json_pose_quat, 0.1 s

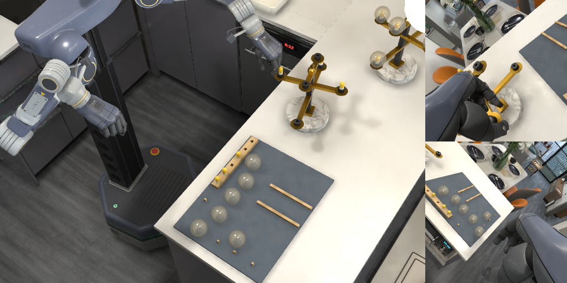R 342 -373 411, 0 0 -100, 99 15 0, 24, tips 15 20 125, 15 74 126, 6 44 75, -10 40 66, -21 40 59. L 579 165 254, 1 0 -100, -99 16 -1, 16, tips 15 -25 125, 16 -69 126, 6 -43 74, -10 -40 66, -22 -39 59. Base. Camera 1131 -1017 1614, -34 49 -80, 87 48 -8
{"right": {"position": [0.342, -0.373, 0.411], "rotation": [0.000, -0.653, -0.758, 0.002], "gripper": 0.024, "thumb": [0.015, 0.020, 0.125], "index": [0.015, 0.074, 0.126], "middle": [0.006, 0.044, 0.075], "ring": [-0.010, 0.040, 0.066], "little": [-0.021, 0.040, 0.059]}, "left": {"position": [0.579, 0.165, 0.254], "rotation": [0.003, -0.648, 0.761, -0.005], "gripper": 0.016, "thumb": [0.015, -0.025, 0.125], "index": [0.016, -0.069, 0.126], "middle": [0.006, -0.043, 0.074], "ring": [-0.010, -0.040, 0.066], "little": [-0.022, -0.039, 0.059]}, "base": [0.000, 0.000, 0.000]}

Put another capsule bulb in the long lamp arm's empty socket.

{"right": {"position": [0.343, -0.372, 0.411], "thumb": [0.016, 0.020, 0.124], "index": [0.014, 0.074, 0.126]}, "left": {"position": [0.560, 0.124, 0.225], "rotation": [0.003, -0.642, 0.766, -0.005], "index": [0.015, -0.069, 0.126], "little": [-0.022, -0.039, 0.060]}}
